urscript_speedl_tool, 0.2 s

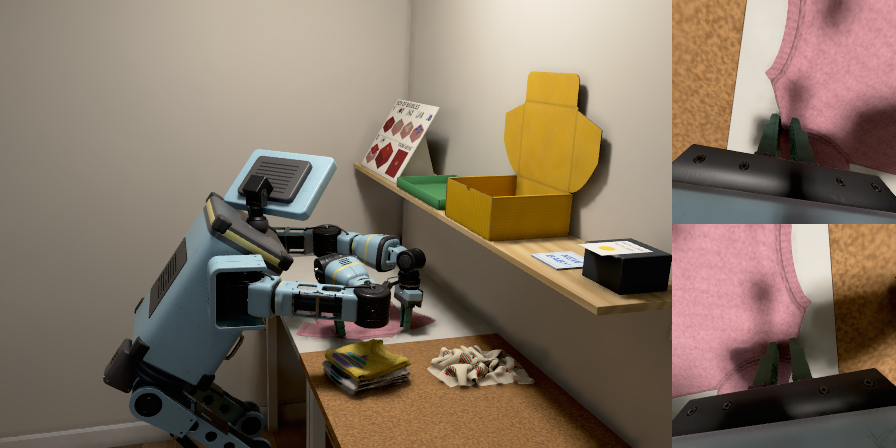R 25 815 1819, 19 98 -2, 29 -8 -95, 16. L 227 815 1869, -6 99 -9, -29 7 95, 16. Base. Camera 1636, 0 25 97, 100 -1 0

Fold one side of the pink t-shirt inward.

speedl(in_tool([0.000, 0.017, -0.004, 0.00, 0.00, 0.00]), a=5) # right
rq_move(175) # right
speedl(in_tool([-0.001, 0.004, -0.005, 0.00, 0.00, 0.00]), a=5) # left
rq_move(177) # left
set_base([0.000, 0.000, 0.00])
